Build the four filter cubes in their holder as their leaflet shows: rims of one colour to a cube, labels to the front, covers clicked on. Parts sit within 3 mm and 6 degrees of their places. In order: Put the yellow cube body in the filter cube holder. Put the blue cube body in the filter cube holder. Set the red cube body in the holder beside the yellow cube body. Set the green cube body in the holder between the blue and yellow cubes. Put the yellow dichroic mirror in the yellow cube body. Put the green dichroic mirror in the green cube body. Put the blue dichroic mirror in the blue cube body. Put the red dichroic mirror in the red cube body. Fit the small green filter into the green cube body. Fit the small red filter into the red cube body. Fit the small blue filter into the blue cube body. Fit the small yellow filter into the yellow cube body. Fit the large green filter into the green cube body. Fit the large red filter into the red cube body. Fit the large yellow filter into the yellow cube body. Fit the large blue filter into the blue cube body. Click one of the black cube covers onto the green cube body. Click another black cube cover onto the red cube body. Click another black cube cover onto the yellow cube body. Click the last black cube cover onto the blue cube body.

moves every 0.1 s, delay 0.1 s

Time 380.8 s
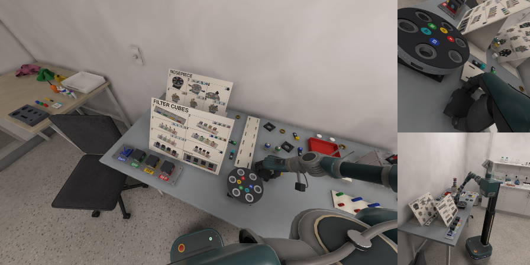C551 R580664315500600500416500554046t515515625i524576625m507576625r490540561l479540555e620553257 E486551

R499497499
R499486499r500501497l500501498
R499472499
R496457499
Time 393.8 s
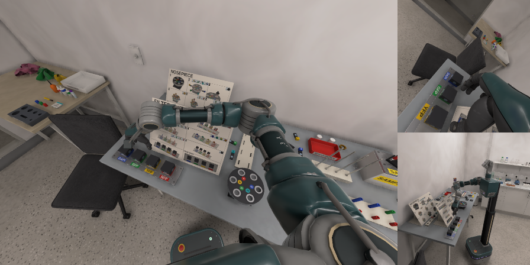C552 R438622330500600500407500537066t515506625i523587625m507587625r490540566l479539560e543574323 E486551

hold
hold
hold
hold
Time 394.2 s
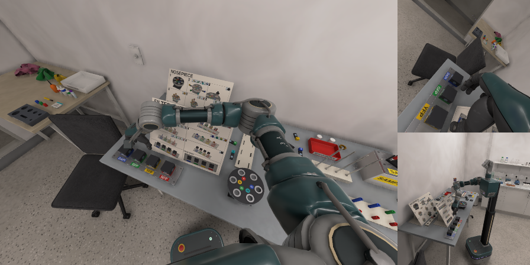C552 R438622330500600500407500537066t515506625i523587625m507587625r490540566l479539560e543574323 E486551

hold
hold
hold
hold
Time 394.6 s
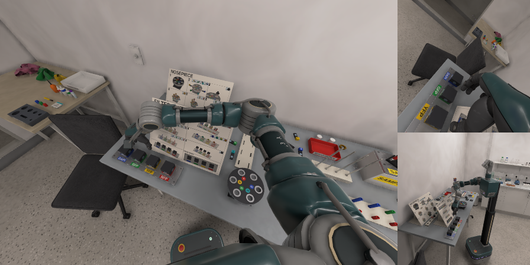C552 R438622330500600500407500537066t515506625i523587625m507587625r490540566l479539560e543574323 E486551

done
